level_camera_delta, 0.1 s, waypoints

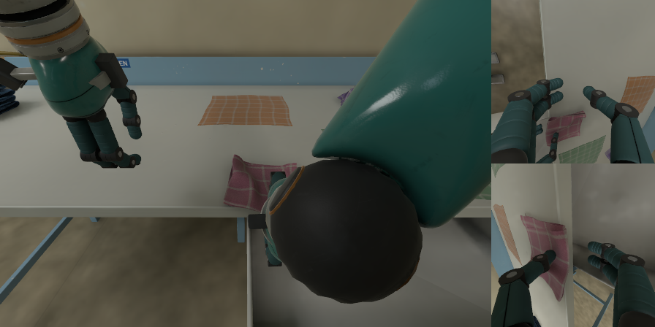R 47 268 241, -1 73 68, 3 68 -73, 48, tips 0 -35 146, 12 30 146, -12 30 146. L -168 157 283, 0 92 39, 0 -39 92, 30, tips 0 24 146, 12 -23 147, -12 -23 147. Base. Head 0 34. Camera 1059, 0 56 83, 100 0 0

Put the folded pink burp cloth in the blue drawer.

R500500500500500500492t500506499i500496500m500496500 L500500500499500500501t500500500i500500500m500500499 B500500500 E500499
